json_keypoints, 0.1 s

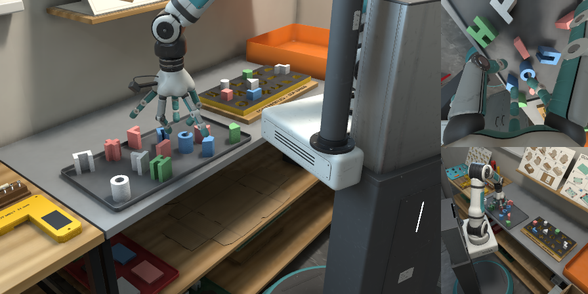R 327 368 893, 0 -1 -100, 52 -85 1, 51, tips 0 -34 147, 112 -36 130, 20 27 147, -20 28 147, -113 -37 129. Base. Camera -677 764 1410, 78 -41 -48, -47 -88 -2
{"arm": {"points": [326.9, 368.7, 1012.7, 308.8, 398.0, 892.3, 345.9, 337.0, 893.1], "thumb": [0.0, -33.5, 147.0], "index": [112.2, -36.3, 129.7], "middle": [19.8, 27.0, 146.9], "ring": [-19.9, 27.5, 146.9], "little": [-112.8, -36.5, 128.9]}, "base": [0.0, 0.0, 0.000]}

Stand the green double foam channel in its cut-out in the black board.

{"arm": {"points": [293.8, 410.6, 997.8, 275.0, 440.0, 877.6, 313.4, 380.5, 877.9], "thumb": [0.0, -33.4, 146.9], "index": [112.5, -36.4, 129.4], "middle": [20.0, 26.9, 147.2], "ring": [-20.0, 27.5, 146.9], "little": [-112.1, -36.2, 129.6]}, "base": [0.1, -0.1, 0.000]}
